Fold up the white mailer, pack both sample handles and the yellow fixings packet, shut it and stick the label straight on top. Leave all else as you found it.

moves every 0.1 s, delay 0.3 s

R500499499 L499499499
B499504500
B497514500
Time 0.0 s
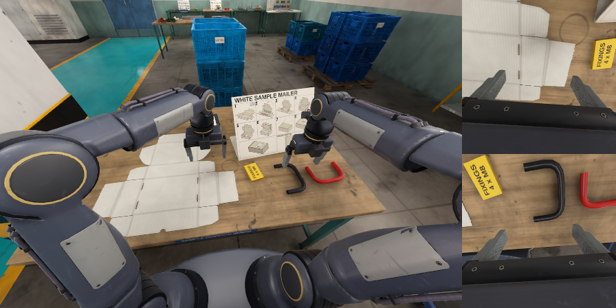C547 R563612339500600500599500513110e575539263 L478611347500600500599500513110e440541279

B495528500
R496498498 B493542499
B491553499
L499500499 B489560499
B488564500
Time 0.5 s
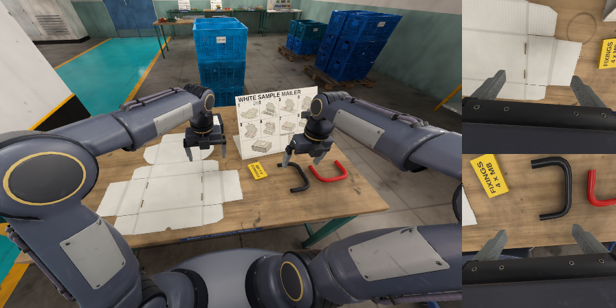C547 R562612339500600500599500513110e576539264 L477611347500600500599500513110e441541279

B488563499
B489557499
B491550499
B493538500
B496525500
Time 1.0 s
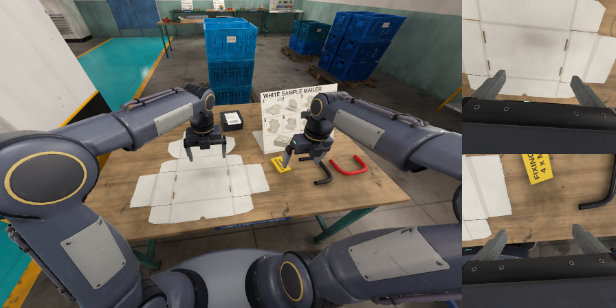C547 R563612339500600500599500513110e576539264 L478611347500600500599500513110e441541279

hold
hold
hold
hold
hold
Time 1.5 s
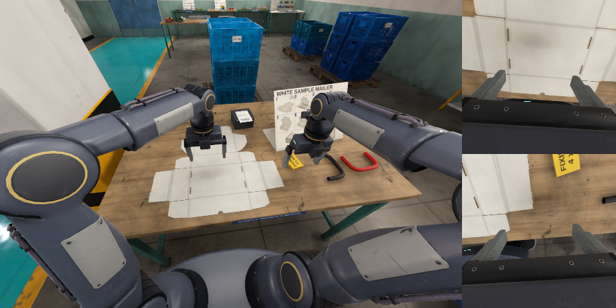C547 R563612340500600500599500513110e576539264 L478611347500600500599500513110e441541279

hold
hold
R479508493501486500500 L502509505506517496460
R459516487501471499500 L504518511511534492460
R447520483501463499500 L504523514514542489460
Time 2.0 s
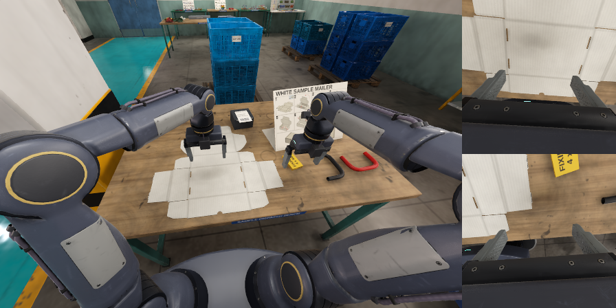C547 R563612339500600500599500513110e575539263 L478611347500600500599500513110e440541279

R448520483501463499500 L505522514514543489500
R448521483501463500500 L506522513514543489460
R448520483501463500500 L507522512514543489468
R449520484501464500500 L507522511514543489500
R448520483501463499500 L507523510515544489500
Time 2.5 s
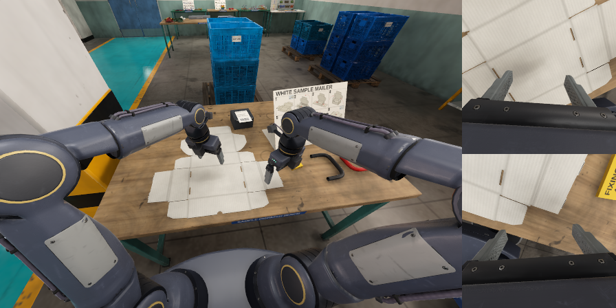C547 R542621333501600502579498561110e575539265 L481621353519597513588489453080e433542279

R448520484501464499500 L506522510515543489500
R448520484501464500500 L505520509513540490500
R448521484501464500500 L503512505509527493500
R453519484501466500500
R469512488500478500500
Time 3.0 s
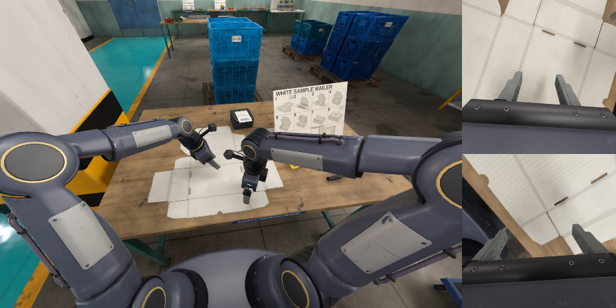C547 R515631325501600504526496597110e570539276 L484633359548587511529496404056e421550288

R487504495500491501500
hold
hold
hold
L500500500
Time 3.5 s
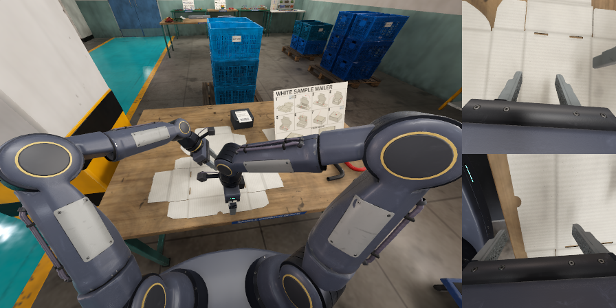C547 R499638320499600505487495599110e560540288 L485635360553585507513500401056e416555293

R501505500 L500507500
R501516502 L501518499
R500524503 L501527499
R500527503 L500531499
R500521502 L500525499
L500515498
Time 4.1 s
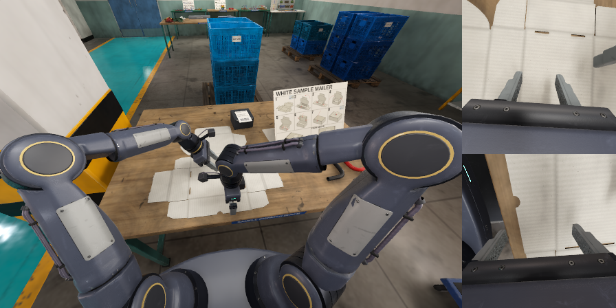C547 R499641321499600505487495599110e560541290 L485638360553585507513500401056e416556295

R500501500 L500505499
L500503499
L500504499
L501506499
L501508499
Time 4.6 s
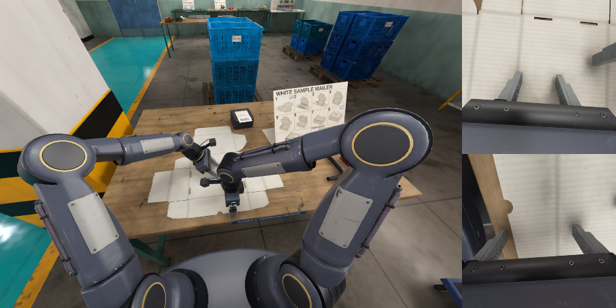C547 R499649322499600505487495599110e557542295 L485648360553585507513500401056e416560298

L501511499
L500512499
hold
hold
R500501502 L500513499
R500502505
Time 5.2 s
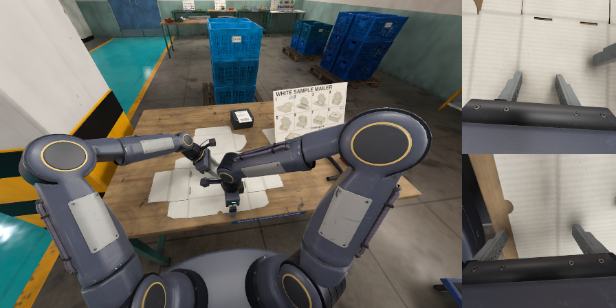C547 R499649322499600505487495599110e556542296 L485649360554584507513500401056e415561300

R500502506
R499501507
R499501508
R499501509
R500501507
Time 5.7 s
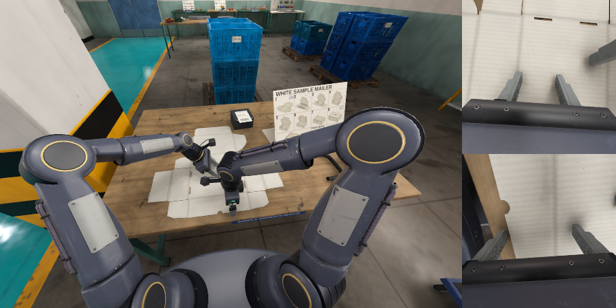C547 R499650324499600504487496599110e556543297 L485649360554584507513500401056e415561300

hold
hold
hold
R499496506507500501500
R499491506511500501500
R499487507513500502500
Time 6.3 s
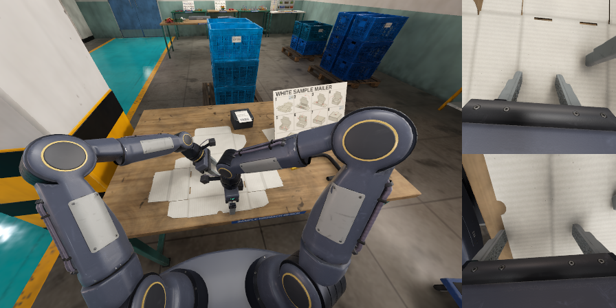C547 R499650325499600503487497599110e556544298 L485649361554584507513500401056e415561300

R499486507514500502500
R500500500500500500500 L500500500500500500500
hold
hold
hold
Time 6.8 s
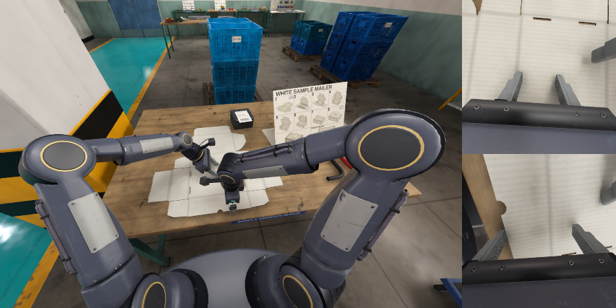C547 R499646326498599516487484598110e557541292 L484648361554584508514500401055e415561300

hold
R501500499500500500500 L501501499
R501503498496499500500 L501503499
R502506497493499500500 L501506499
R501506498494499500500 L501509499
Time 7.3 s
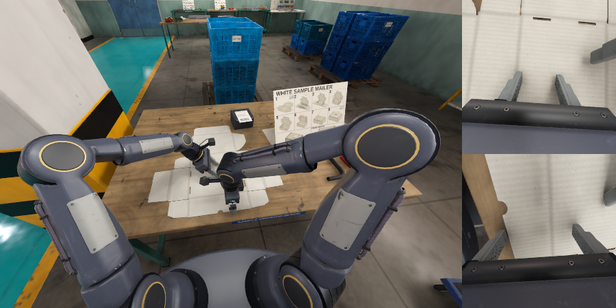C547 R499648325499599512487488598110e556541293 L485648360554584508514500401055e415561299

R501504500 L501512499
R500503505 L501513497
R500502509 L501513495
hold
hold
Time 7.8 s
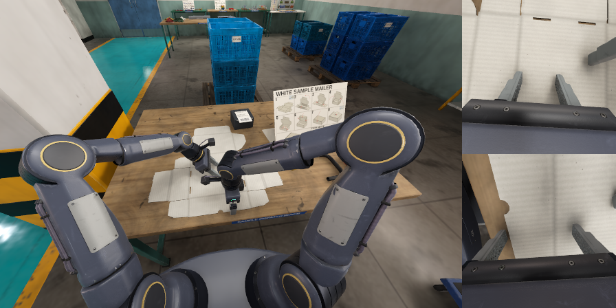C547 R499650325499600505485495599110e556543297 L485649361554584508514500401055e415561300

hold
R500496505507500501500
R499491505511500502500 L502513494
R499488506514500502500
R499486507514500502500 L502513493
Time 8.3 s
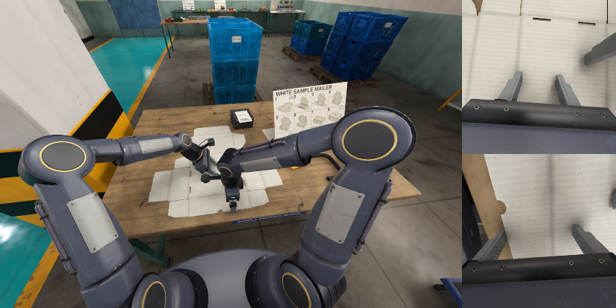C547 R499650326499600502486497599110e556544298 L485649361555583508514501401055e414561300

R499484508515500502500
R499482509515500503500
R498481510514500503500 L502513494
R500505498496500499500 L501500501500500500500
hold
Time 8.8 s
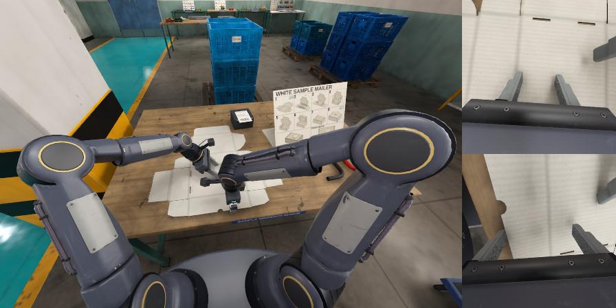C547 R499645327498598520486480597110e558540290 L484648361555583509514501401054e414561299

hold
hold
hold
R501505495495500500500 L500499499500500500481
R501510492489499500500
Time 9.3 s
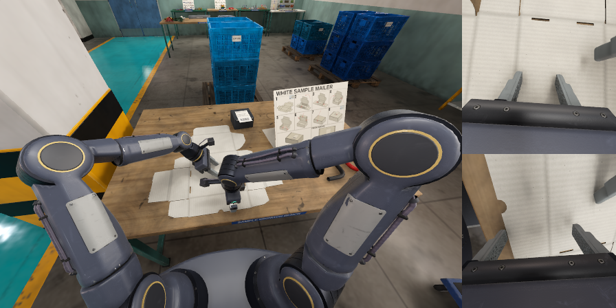C547 R500645326498598520486480597110e558540289 L485648360555583508514500401055e414561298

R501511495488499499500 L500499499
R501509499490500499500 L501499498
R500506501
R500504501
L500501498
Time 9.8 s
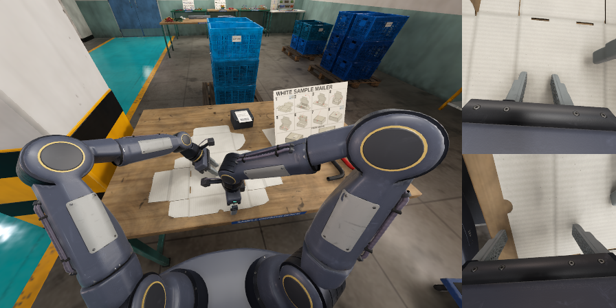C547 R500648324498599510485490598110e557541293 L484648360555583508514500401036e414561298

L500503499
L500507499
R500501500 L500511499
R500501504 L500512498
R499502508 L500512497500500501500
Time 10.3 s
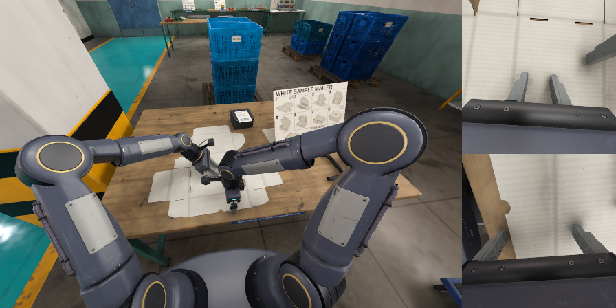C547 R500650325499600505485495599110e556543296 L485648360555583508514500401037e414561298

hold
hold
R500501503
hold
hold
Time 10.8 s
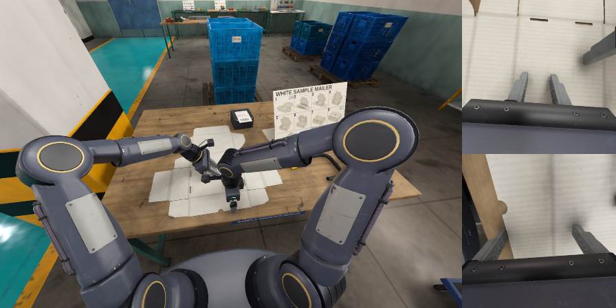C547 R499650327499600504485496599110e556543298 L485649360556582509514501401036e414561299

R500498503504500501500 L501512496
R500495503507500501500 L501512495
R500491504509500501500
R499487504511500502500 L501512494
R499484504513500502500
R499482505514500502500
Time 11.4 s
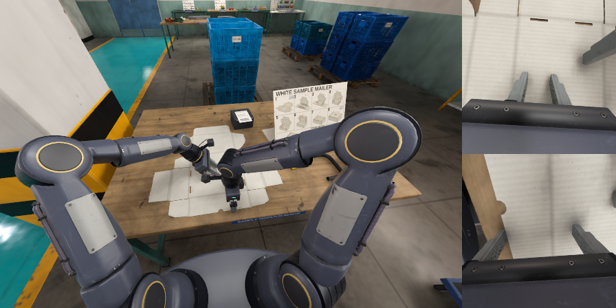C547 R499649327499600507485493599110e556543296 L485648360556582509515501401036e414561299

R499481506514500503500
R499480507513500503500
R499479510513500502500
R498479512512500502500
R500501500500500500500 L500500500500500500500
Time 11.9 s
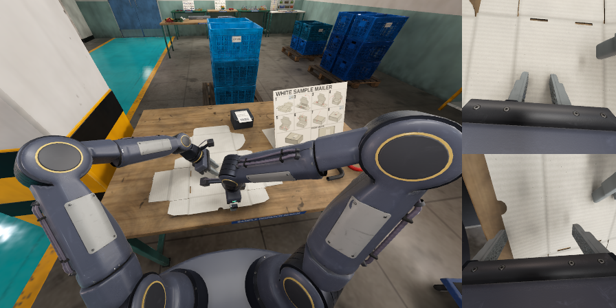C547 R499643327496597525485475596110e559539287 L485648360556582510515501401035e414561299

hold
hold
hold
R501499498500500500500
R500499499500500500467 L501500499500500500513
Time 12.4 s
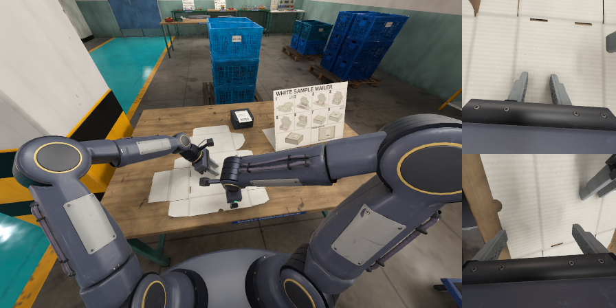C547 R499639328495595531486469594110e561538283 L484648360556582509515501401037e413561298

R501500497499500500500 L499499500500500503500
R501502493497500500500 L497496500499499507500
R502503490496500500500 L495494500498499510500
R502503489496500499500 L495493500498499511500
R502504486495500499500 L493496500498499513500
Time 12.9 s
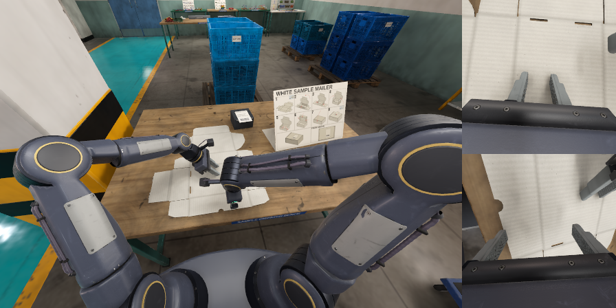C547 R499639327495595531485469594103e561538282 L484648360555583509515501401037e414561298

R502506483494499499500 L491498499497499515500
R503508484492499499500 L489499498497500517500
R502511487491500499500 L488499497497500518500
R501514494491500498500 L488499497497500518500
R500515501492500498500 L487500498497500518500
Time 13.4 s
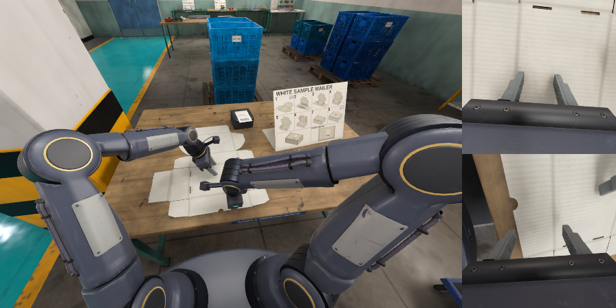C547 R500641321496597523485477596077e561538283 L481646360537593506516500401049e423555297

R500511504494500499500 L489503499498500516500
L491508498498500513500
R499503502 L494509498499500508500
R498505505499500500500 L497507498
R499506505 L499505499
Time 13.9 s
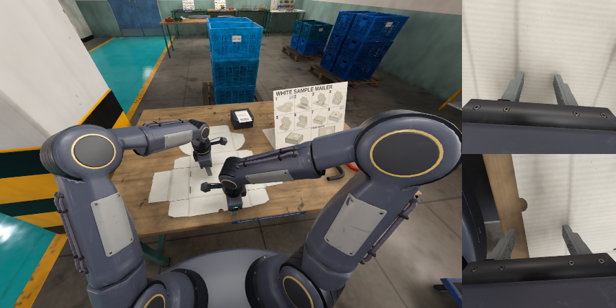C547 R501647319499600510484490598077e558540290 L475646359510600501516500401049e434553298

R500504503 L500505499
L501505499
R500501500 L501508499
R499501504 L501509498
R499502508
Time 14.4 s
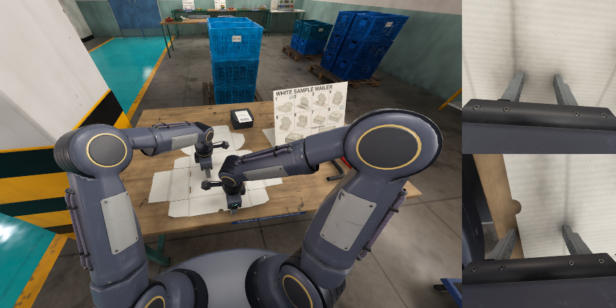C547 R500650321499600507484493598077e557541293 L473650359500600500516500401049e437554300

R498502510 L501509497
hold
hold
R500498504504500501500 L501510497
R499495504506500501500 L501511496
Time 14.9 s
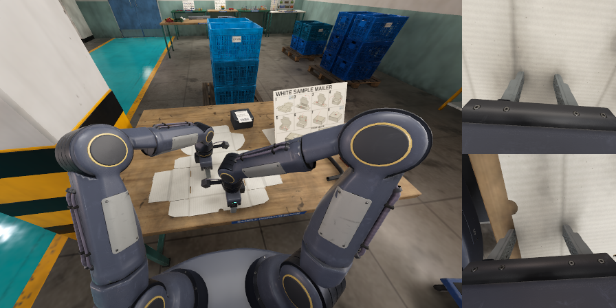C547 R500650323499600505484494599078e556542295 L473650360500600500516500401049e437555301

R499490505509500502500
R499487505511500502500 L501511495
R499485505513500502500
R499485506514500502500
R498484507514500503500
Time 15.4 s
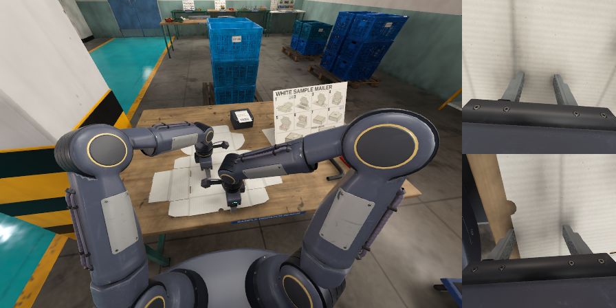C547 R500648324498599510484490598079e557541293 L473650359500600500516500401049e437554300

R498483508513500503500
R498481510512500502500
R497481512511500502500
R497483514508500502500
R497485515506500502500
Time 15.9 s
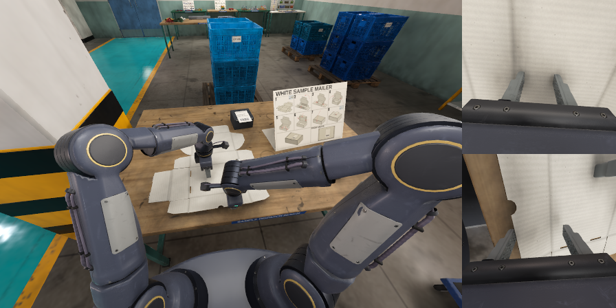C547 R500641325495595529485470594079e560538283 L473650360500600501516501401048e437554301

R498490512
hold
hold
hold
R498495510499498506500 L501511496
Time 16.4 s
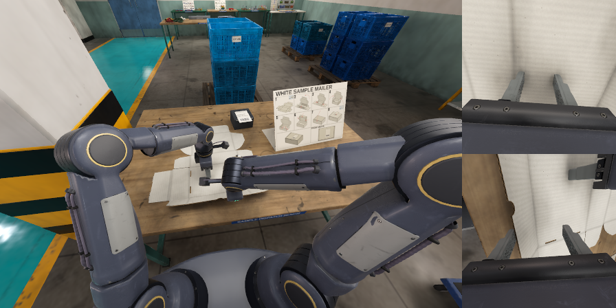C547 R499634329493592539485461591078e562538279 L473650359500600500516500401048e437554300

R497492518497495512500
R496492524495494515500 L501511497
R496495524494494515500
R496497526493494515500 L501511498
R496500526493495514500
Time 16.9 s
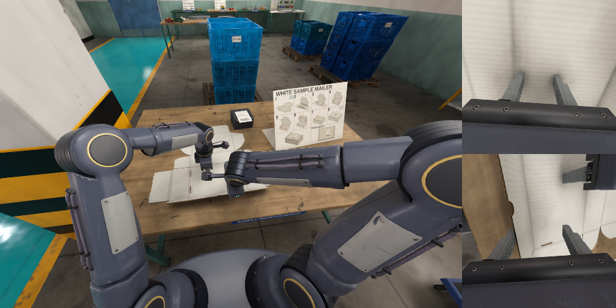C547 R498633333485592536485462591078e565538279 L473650359500600500516500401048e437554300

R496505526494496512500 L500511499
R496508525495497510500
R496511523496497507500
R497512520497498505500
R497511518
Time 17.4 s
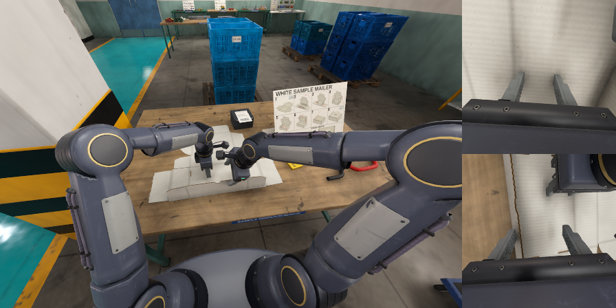C547 R496632345460589521485471594078e569541286 L473650360500600500516500401048e437555301

R497508517
R497509516
R498513515
R498516512
R498517512
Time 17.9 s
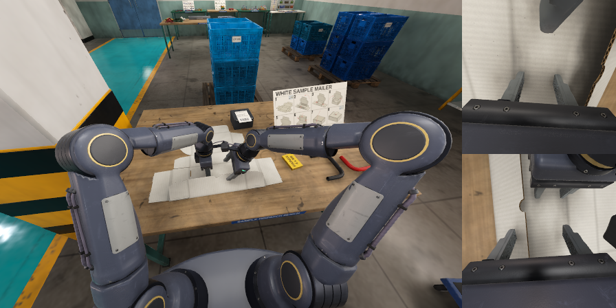C547 R495637354453587514484476596078e569546298 L473650360500600500516500401049e437555301

R499516510
hold
R499513509
hold
hold
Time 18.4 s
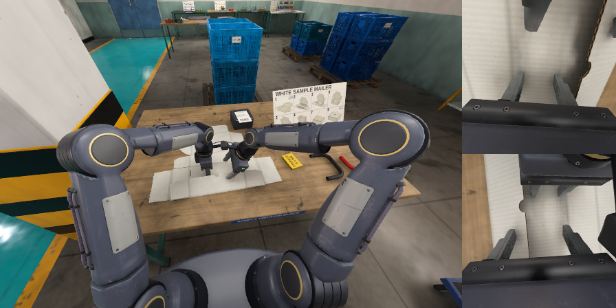C547 R494640356453588511484479596078e569548302 L473650360500600500516500401049e437555302

hold
hold
hold
hold
hold
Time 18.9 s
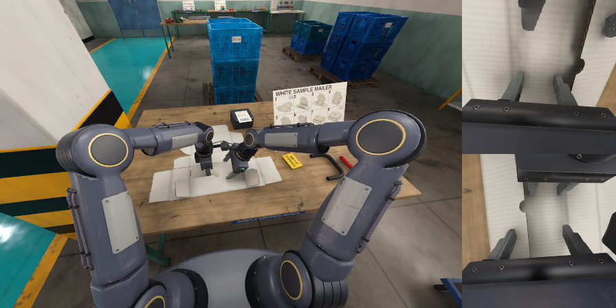C547 R494641357453587512484478596078e569549303 L473650360500600500516500401049e437555301

hold
hold
R499505505
R499506505
hold
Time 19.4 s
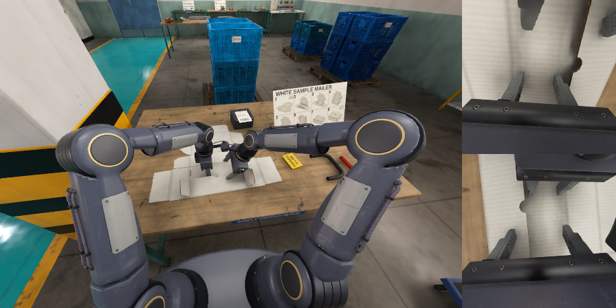C547 R494642357453587513484477596078e568549303 L473650360500600500516500401049e437555301

hold
hold
R499503503
R501491496
R502478487
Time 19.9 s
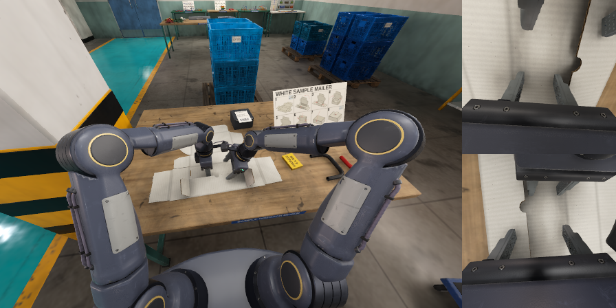C547 R494642357453587513484477596078e568549303 L473650360500600500516500401049e437555301

R504471475502500498500
R507471469499502496489 L500510499
R516471481493506491500 L500504499
R526469499487512488500 L501497496500500501539
R532476517485524488500 L504492485
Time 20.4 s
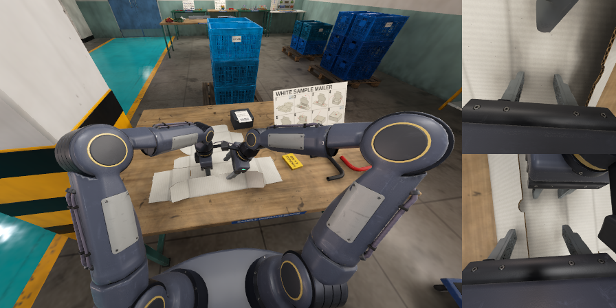C547 R495635352454587515484475596077e570545294 L473650359500600500516500401049e437555301

R533487526485536488500 L507489473501500500500
R531497530486542488500 L507493469
R529502534486544488500 L506500474
R525509538487543491500 L503505485
R521516542489543495500 L501506494
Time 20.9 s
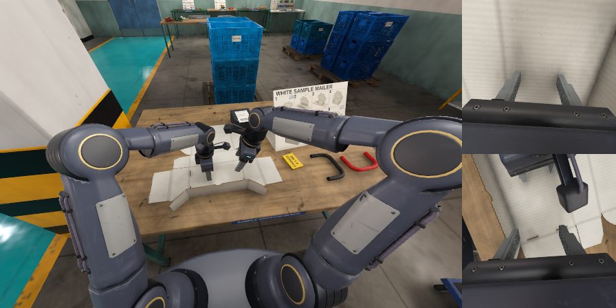C547 R508623353473596508513496599066e568542288 L475647354499600500516500401068e437551296

R516524543491542498500 L500505499
R512530543492541499500 L500504499
R509533544492540500500 L500504499
R507532542493538501500 L500505499
R504521527496525501500 L500507499
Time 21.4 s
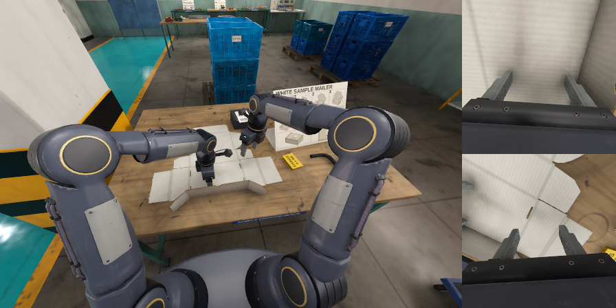C547 R520629373488599499578510562066e559549305 L476649347500600500516501401088e437549293

R501508509 L500510499
R500499501501501500500
hold
hold
R500500499
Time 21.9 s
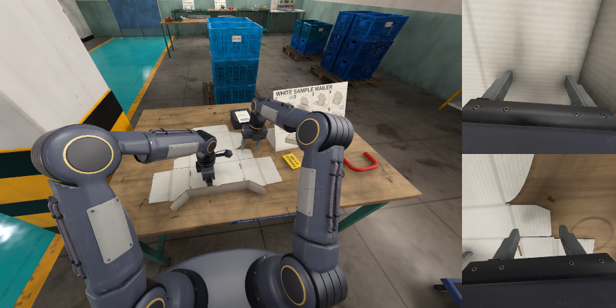C547 R523641389486599495598514515066e553560320 L477650347500600500516500401088e437550294

R500501499 L499510499
R499507501501499498500 L499511499
R498515504501499496500 L499512498
R496519506501498495500
R496519506501499496500
R496513502501499497500
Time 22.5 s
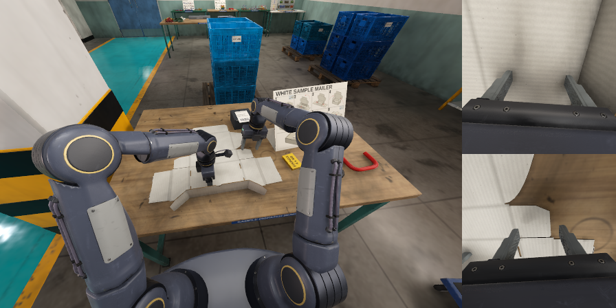C547 R523641389487599496598514516066e553560320 L476650347500600500516500401088e437550294

R495508500
R492503498
R489501497499500501500
R489497497497500504500
R492493498496500508500
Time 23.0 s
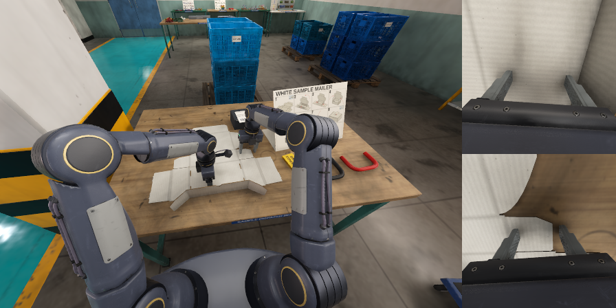C547 R521650391494600497598507518067e549564324 L476650347500600500516500401088e436550294

R496489499495500511500 L499513498
R495487499495500512500
R495488499495500511500
R494488499494501511500
R493488499494501512500
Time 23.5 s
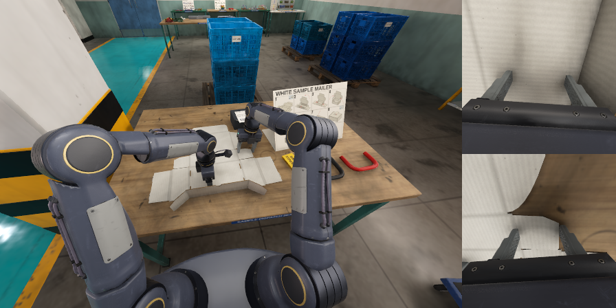C547 R519648391486599493597515517067e550565325 L476650347500600500516500401088e436550294

R493487499494501512500
R492487499494501512500
R491487499493501512500
R487484498491501511500
R482482498489501509500
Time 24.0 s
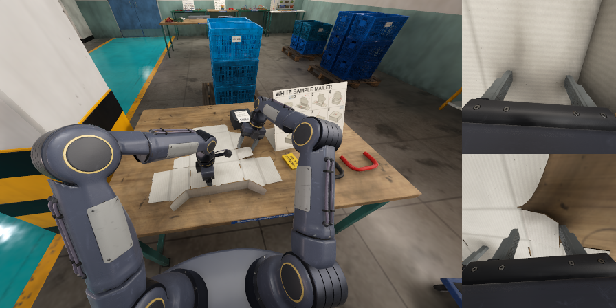C547 R518642391469594484594533513067e555569327 L476650347500600500516500401088e436550294

R476485496489500503500
R473491495491498496500
R474498494495496492500
R476504493499496492500
R478509493501496492500
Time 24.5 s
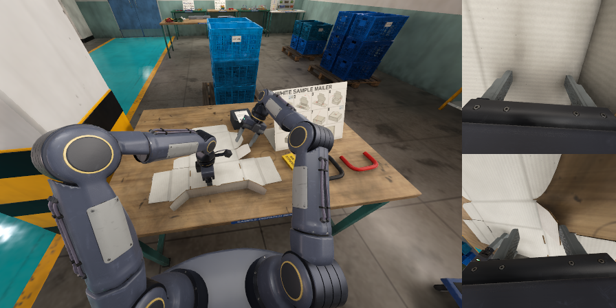C547 R514633391458586471590544504067e553576332 L476650347500600500517500401088e436550294

R479512493501495492460
R487516494500494490460
R496519495500494488460
R502521495501494486500
R503519494501494487500
